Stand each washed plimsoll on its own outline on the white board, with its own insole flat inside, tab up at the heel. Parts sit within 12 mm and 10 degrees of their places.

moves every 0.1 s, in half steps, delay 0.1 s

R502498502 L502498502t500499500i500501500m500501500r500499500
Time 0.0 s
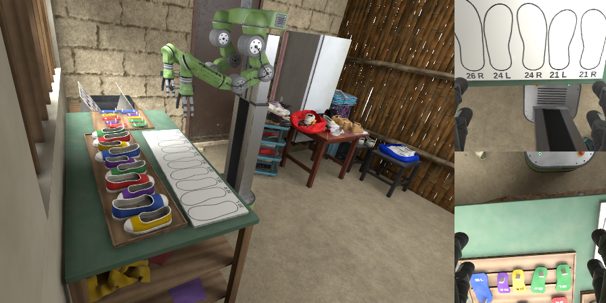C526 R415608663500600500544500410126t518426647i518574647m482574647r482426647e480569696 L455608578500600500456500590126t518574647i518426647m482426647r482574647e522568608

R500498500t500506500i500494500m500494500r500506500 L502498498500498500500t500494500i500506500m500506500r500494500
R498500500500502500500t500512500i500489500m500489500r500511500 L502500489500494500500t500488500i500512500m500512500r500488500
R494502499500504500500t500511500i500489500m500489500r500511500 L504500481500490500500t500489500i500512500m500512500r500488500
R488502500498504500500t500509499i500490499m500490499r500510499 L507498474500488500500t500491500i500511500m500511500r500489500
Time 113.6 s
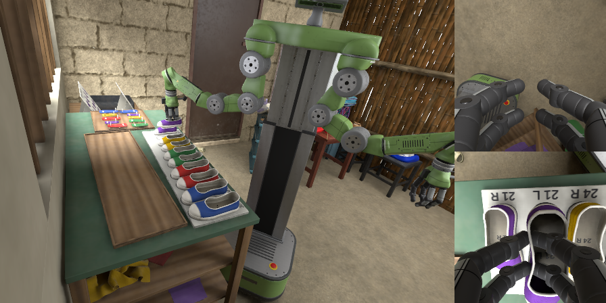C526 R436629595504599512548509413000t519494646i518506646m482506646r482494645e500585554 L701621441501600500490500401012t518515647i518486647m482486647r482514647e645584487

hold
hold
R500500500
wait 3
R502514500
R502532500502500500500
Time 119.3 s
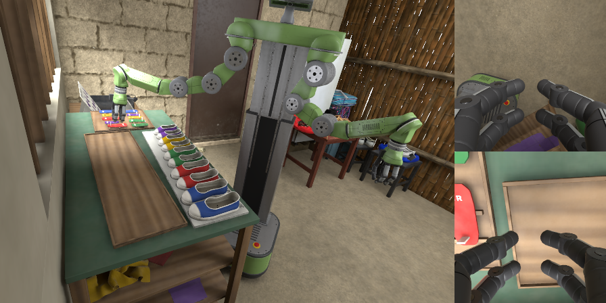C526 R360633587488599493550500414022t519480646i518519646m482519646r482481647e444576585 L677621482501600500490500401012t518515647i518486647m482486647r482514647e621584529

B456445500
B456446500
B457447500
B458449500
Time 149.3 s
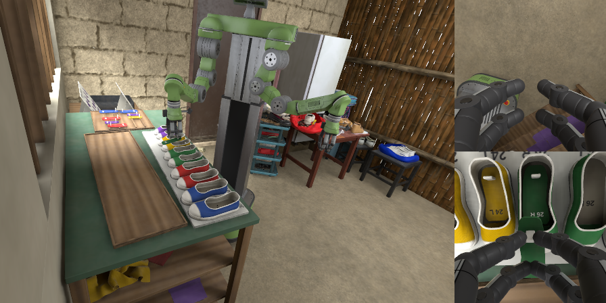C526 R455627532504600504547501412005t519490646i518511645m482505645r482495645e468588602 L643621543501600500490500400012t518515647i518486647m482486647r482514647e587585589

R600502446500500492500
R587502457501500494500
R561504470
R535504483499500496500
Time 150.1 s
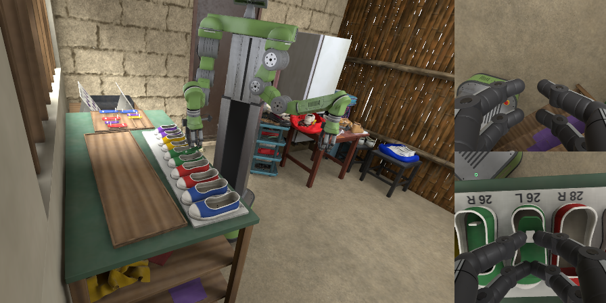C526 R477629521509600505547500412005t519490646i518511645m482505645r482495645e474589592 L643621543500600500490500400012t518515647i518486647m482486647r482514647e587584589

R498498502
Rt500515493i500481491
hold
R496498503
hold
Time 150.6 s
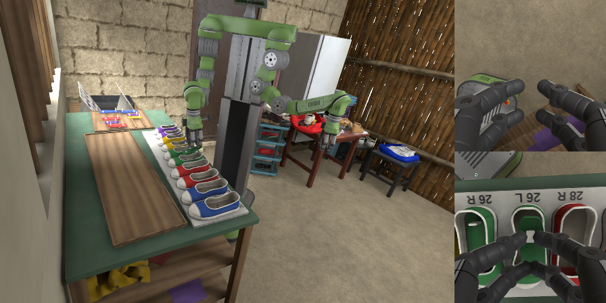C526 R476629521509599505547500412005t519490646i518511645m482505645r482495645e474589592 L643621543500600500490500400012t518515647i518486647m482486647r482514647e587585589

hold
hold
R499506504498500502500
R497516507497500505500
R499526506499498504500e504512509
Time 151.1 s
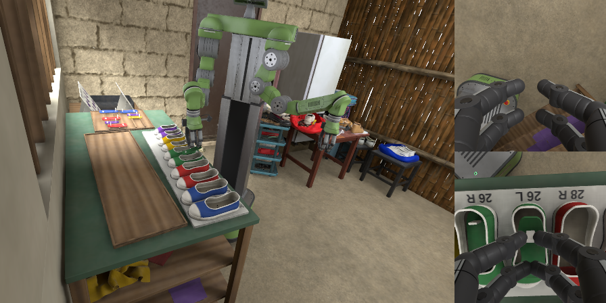C526 R476630521508600504547500412005t519490646i518511645m482505645r482495645e474589592 L643621543500600500490500400012t518515647i518486647m482486647r482514647e587584589

R499530504498498502500e503510507
R499534504
R498534502498500502500
R500528502497500505500
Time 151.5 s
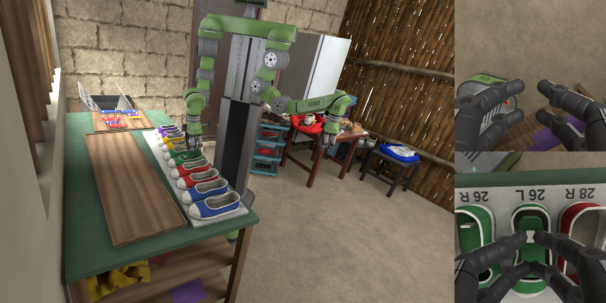C526 R476637522506600504548500412005t519490646i518511645m482505645r482495645e475592595 L643621543500600500490500400012t518515647i518486647m482486647r482514647e587585589

R503522504495500507500t500511495i500485493m500485492r500515492
R505516505494500511500t500504499i500495499m500495498r500505498
R505510505492500514500t500499500i500501500m500501500r500499500
R503502504494500509500t500499500i500501500m500501500r500499500
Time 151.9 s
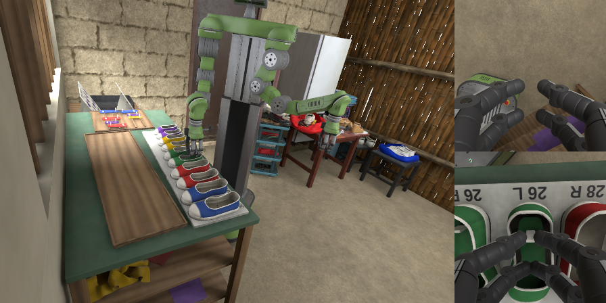C526 R476642522499600500548501412006t519489646i518512646m482506646r482494646e476595597 L643621543500600500490500400012t518515647i518486647m482486647r482514647e587584589

R499500504t500498500i500501500m500501500r500499500
Rt500498499i500501499m500502499r500498499
Rt500497499i500503499m500503499r500497499
Rm500503500r500497500
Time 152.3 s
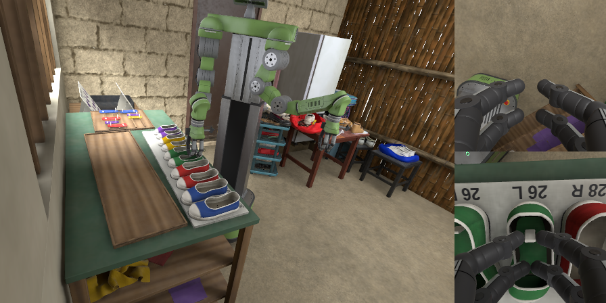C526 R476642522496600498548501412011t519486646i518514646m482508645r482492645e477596599 L643621543500600500490500400012t518515647i518486647m482486647r482514647e587584589

Ri500502500
Rt500500501m500505501r500495501
Rt500500501i500500501m500505501r500495501
R500496502m500505501r500495501
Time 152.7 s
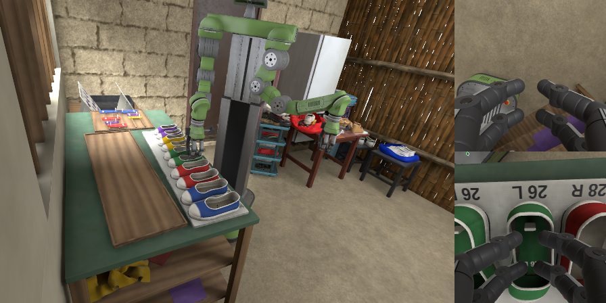C526 R477642522496600499548501412015t519485646i518516646m482512646r482488646e477596598 L643621543500600500490500400012t518515647i518486647m482486647r482514647e587584589

R500480502t500499501
R496462503t500497500i500502500m500504500r500496500
R487452509502492498500t500496500i500503500m500504500r500496500
R473456519501482496500
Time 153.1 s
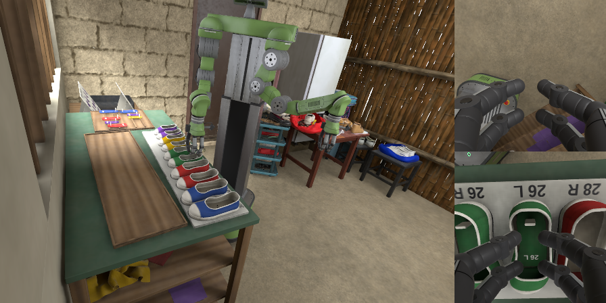C526 R476637522496600498548500412018t519483647i518517646m482517646r482483646e477595598 L643621543500600500490500400012t518515647i518486647m482486647r482514647e587584589

R450474534501466496500
R426490549504450497500
R406498561504436497500
R395500567502426500500
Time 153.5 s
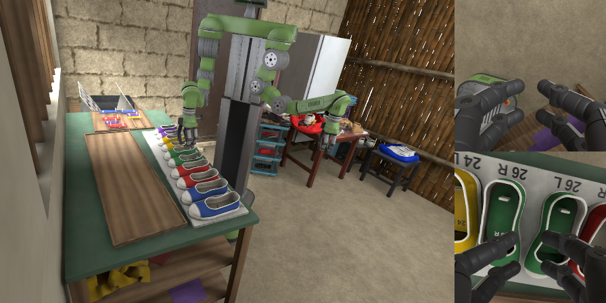C526 R464632530500600499572500430022t519480647i518519646m482519646r482481646e473593603 L643621543500600500490500400012t518515647i518486647m482486647r482514647e587584589

R391500570500422500500
R391500570500422502500
R389500570498424502500
R389500570498424502500
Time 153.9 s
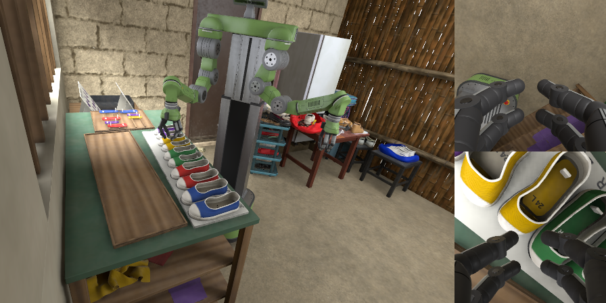C526 R438632547501600498599499487022t519480647i518519646m482519646r482481646e466591616 L643621543500600500490500400012t518515647i518486647m482486647r482514647e587584589

R389500570496422503500
R389500570496422501500
R389500570496422501500
R389500570496422501500
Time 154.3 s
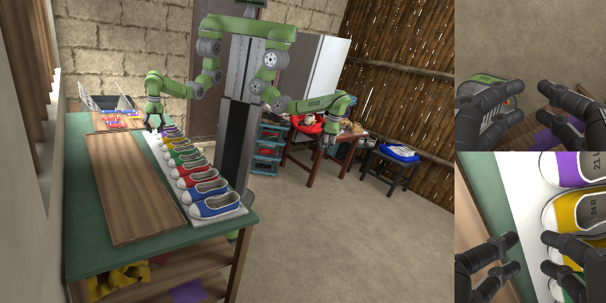C526 R417632560502600496593499536022t519480647i518519646m482519646r482481646e462589621 L643621543500600500490500400012t518515647i518486647m482486647r482514647e587584589

R391500570498422498500
R389500570498422498500
R389498570498422498500
R389498570498422498500e430454497 Le500502500
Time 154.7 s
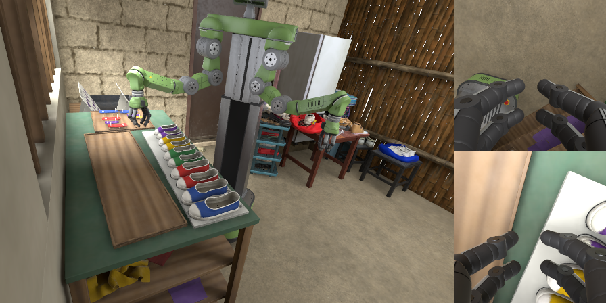C526 R394632575507600496558499581022t519480647i518519646m482519646r482481646e453583622 L643621543500600500490500400012t518515647i518486647m482486647r482514647e587584589

R389502570498422498500
R391504570498422498500
R389504568500422498500
R390504566500424498500e408464497
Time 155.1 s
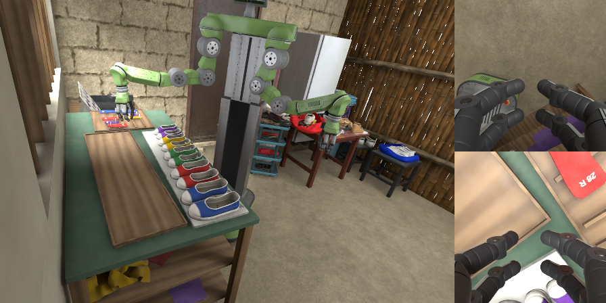C526 R367633591512599500497500600022t519480647i518519646m482519646r482481646e431571621 L643621543500600500490500400012t518515647i518486647m482486647r482514647e587585589

R401504560502430498500e416476500 Le500500500
R416504553502440500500
R440500536500458502500
R463500521500472502500
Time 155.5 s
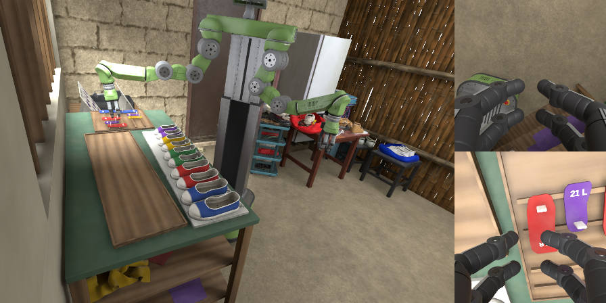C526 R350634602514599506458500591022t519480647i518519646m482519646r482481646e417566621 L642621543501600500490500400012t518515647i518486647m482486647r482514647e587585589

R486500511
R496498503500496502500
hold
hold
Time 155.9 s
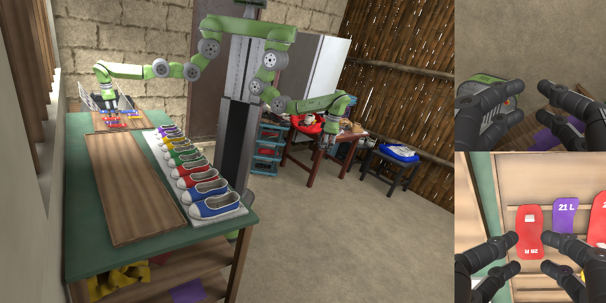C526 R347634604513599507451500587022t519480647i518519646m482519646r482481646e413564621 L643621543501600500490500400012t518515647i518486647m482486647r482514647e587585589

hold
hold
R504498499
hold
hold
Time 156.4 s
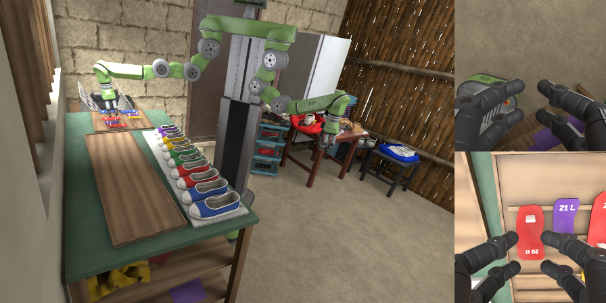C526 R347634604512599507451500587022t519480647i518519646m482519646r482481646e413564621 L643621543501600500490500400012t518515647i518486647m482486647r482514647e587585589

hold
R502514502
R503528504
R501540504
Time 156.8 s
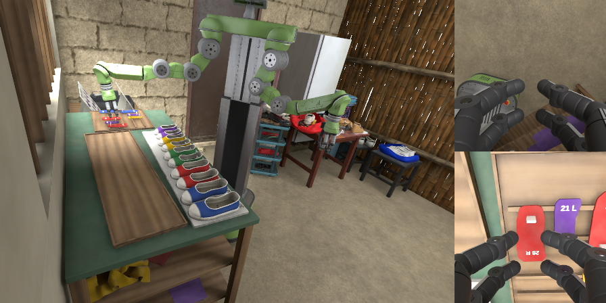C526 R348637604512599507451500587022t519480647i518519646m482519646r482481646e413564621 L643621543501600500490500400012t518515647i518486647m482486647r482514647e587585589

R501544504
R501540504
R502532502t500503500i500498500m500498500r500502500
R502520502t500505500i500496500m500496500r500505500
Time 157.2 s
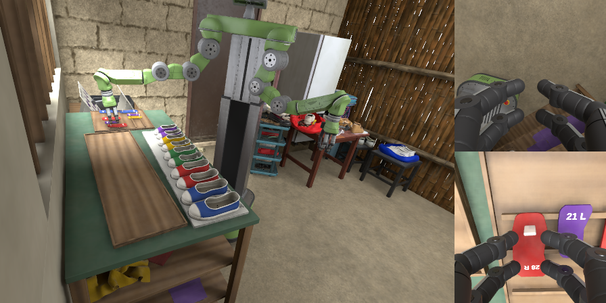C526 R347646604513599507451500587022t519481647i518519646m482519646r482481646e412568621 L643621543501600500490500400012t518515647i518486647m482486647r482514647e587585589

R502510502t500505500i500496500m500496500
R500504502t500505500i500496500m500496500r500505500
Rt500505500i500496500m500496500r500505500
Rt500505500i500496500m500496500r500505500
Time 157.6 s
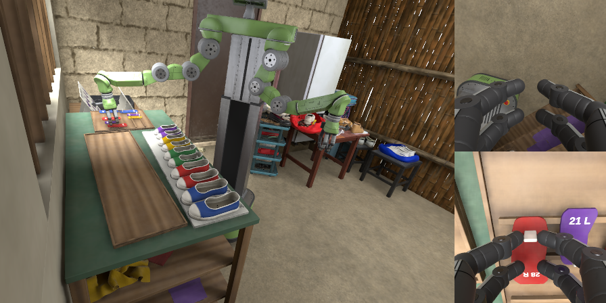C526 R347648604512599507451500587012t519487647i518515646m482515646r482486647e412569621 L643621543501600500490500400012t518515647i518486647m482486647r482514647e587585589

Rt500499500i500501500m500495500r500505500
Rm500495500r500505500
R502498502t500499499m500495500r500505500
Rm500495500r500505500
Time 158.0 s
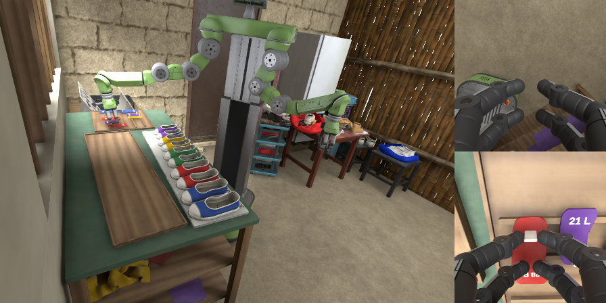C526 R347648604512599507451500587013t519486647i518516647m482509647r482493647e412570621 L643621543501600500490500400012t518515647i518486647m482486647r482514647e587585589

Rt500501500i500499500m500499500r500501500
Rt500507498i500490497m500492496r500509496
Rt500502500i500498500m500497500r500502500
Rt500502499i500496499m500495498r500505498
Rt500508496i500488495m500487494r500513493
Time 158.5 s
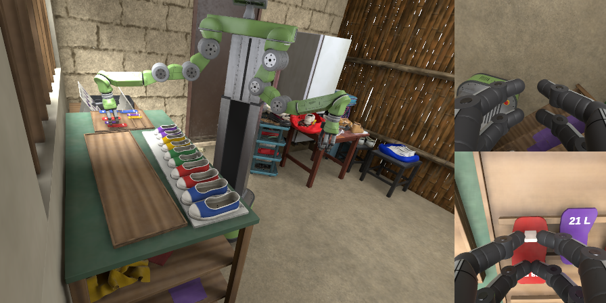C526 R347648604512599507451500587011t519487647i518515647m482507647r482494647e412570621 L643621543501600500490500400012t518515647i518486647m482486647r482514647e587585589

R502494500t500514493i500479490m500479488r500522488
R502478500t500515493i500478489m500477487r500523487
R502456502m500478488
R500426502
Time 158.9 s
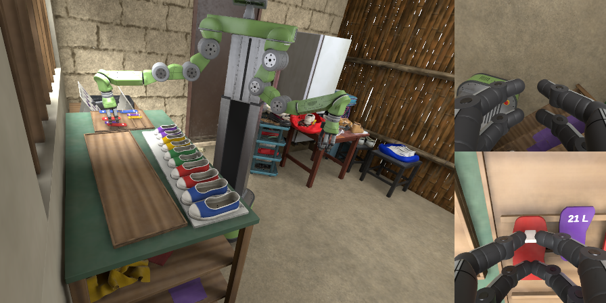C526 R347643604512599507451500587007t519489646i518512645m482506646r482495646e413568621 L642621543501600500490500400012t518515647i518486647m482486647r482514647e587585589

R504408501i500480491
R513418493500506500500
R528442485500516500500
R550468466500532502500
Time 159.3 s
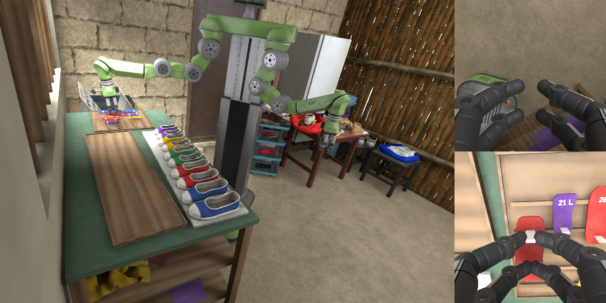C526 R349629603512599506453500589006t519490645i518512645m482506646r482495646e415563622 L643621543501600500490500400012t518515647i518486647m482486647r482514647e587585589

R572488450498546502500
R592500438498560502500
R604500429498568502500
R610500424501572504500
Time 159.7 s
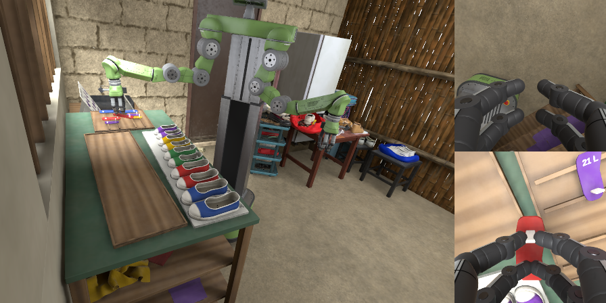C526 R365626591510599501489500599005t519490645i518511645m482506646r482495646e427568621 L643621543501600500490500400012t518515647i518486647m482486647r482514647e587585589

R610500424501572504500
R610500424500572502500
R610500424500572502500
R607502422501570504500
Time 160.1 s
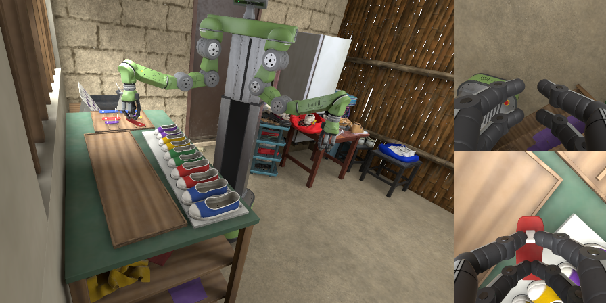C526 R388626575506600498540500591005t519490645i518511645m482506646r482495646e445578619 L643621543501600500490500400012t518515647i518486647m482486647r482514647e587585589

R607502422502570502500
R608500424502572502500
R608500424504572501500
R606500425504570501500e532508474
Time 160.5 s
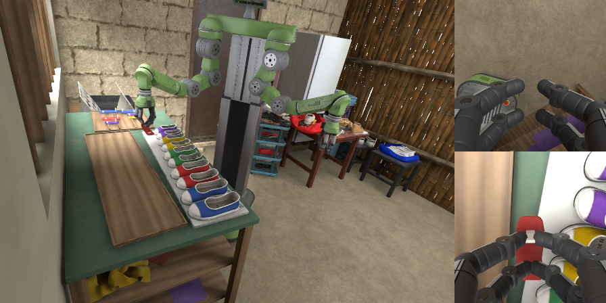C526 R411626558501600498581501558005t519490645i518511645m482506646r482495646e456585617 L643621543501600500490500400012t518515647i518486647m482486647r482514647e587585589

R605500423504570501500e528496468
R606500425504570499500e525490463
R606500425504572499500e524490455
R604500425504572499500e522490447 Le500498500
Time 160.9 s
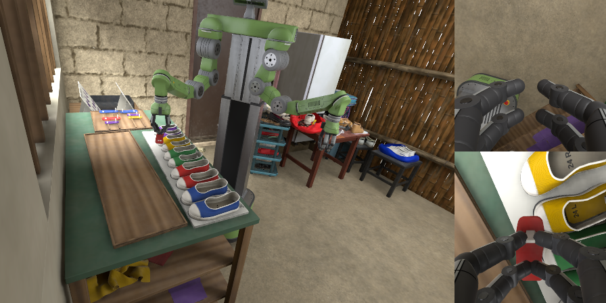C526 R434626541499600502599501510005t519490645i518511645m482506646r482495646e462585610 L643621543501600500490500400012t518515647i518486647m482486647r482514647e587585589

R604500425504570497500
R605500423502570498500e525486438
R603502423502572498500
R606502425503572495500
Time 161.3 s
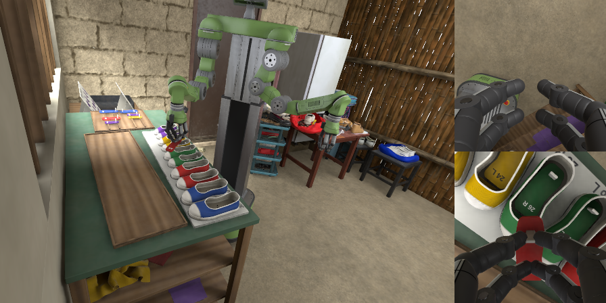C526 R460627522501600505588501452005t519490645i518511645m482506646r482495646e469582593 L643621543501600500490500400012t518515647i518486647m482486647r482514647e587584589

R602502425501570496500
R591502432501564496500
R579502442499554494500
R556502461499538496500
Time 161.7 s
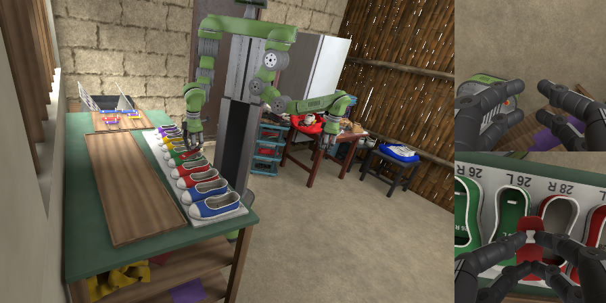C526 R478628509506600507561502420005t519490645i518511645m482506646r482495646e475581582 L643621543501600500490500400012t518515647i518486647m482486647r482514647e587584589

R532502477497524496500
R512500490498512498500
hold
R498498502
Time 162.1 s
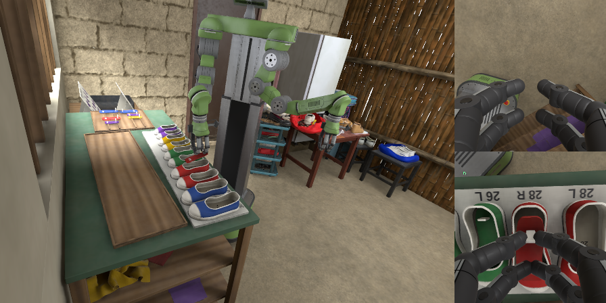C526 R485628504508600505547501412005t519490645i518511645m482506646r482495646e478579577 L643621543500600500490500400012t518515647i518486647m482486647r482514647e586584589

R498498502498500498500
R498498502
hold
hold
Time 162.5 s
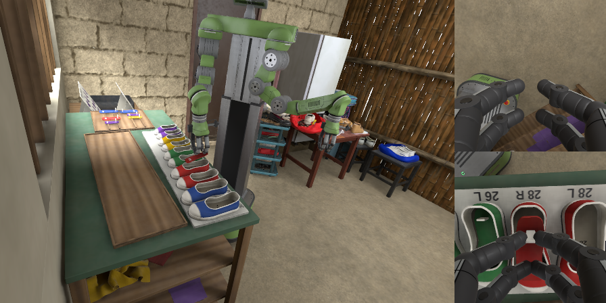C526 R485628504508600504547500412005t519490645i518511645m482506646r482495646e478580577 L643621543500600500490500400012t518515647i518486647m482486647r482514647e586584589

hold
R497498505
hold
R497498505
hold
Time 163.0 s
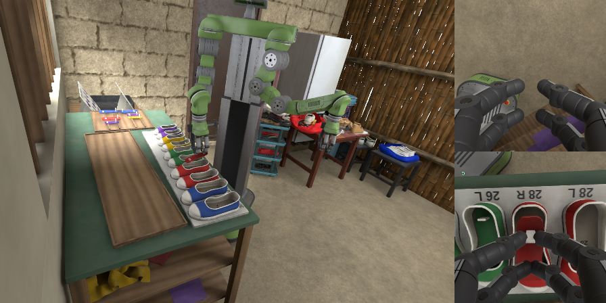C526 R484628504508600504547500412005t519490645i518511645m482506646r482495646e477580578 L643621543500600500490500400012t518515647i518486647m482486647r482514647e586584589

hold
hold
R500508502498500502500
R501518504497498507500
R501526504
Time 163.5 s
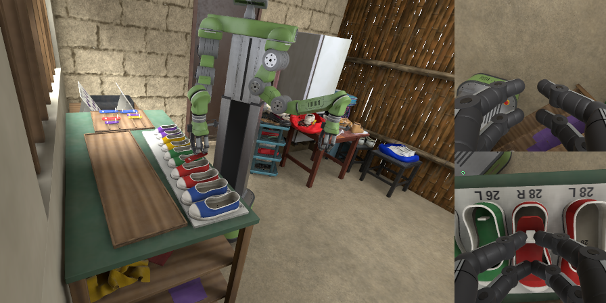C526 R484629504508600504547500412005t519490645i518511645m482506646r482495646e478580578 L643621543500600500490500400012t518515647i518486647m482486647r482514647e586584589

R501532504499498504500
R499534504
R498534502
R500528502495500505500
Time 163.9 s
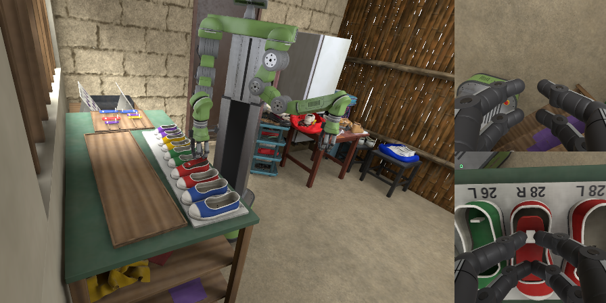C526 R484637505504600503549501413005t519490645i518511645m482506646r482495646e479584579 L643621543500600500490500400012t518515647i518486647m482486647r482514647e586584589

R503522506494500509500t500510495i500486494m500483491r500517491
R503516507492500512500t500503498i500495498m500494497r500506497
R503510506492500514500t500499500i500501500m500501500r500499500
R503504504t500499500i500501500m500501500r500499500
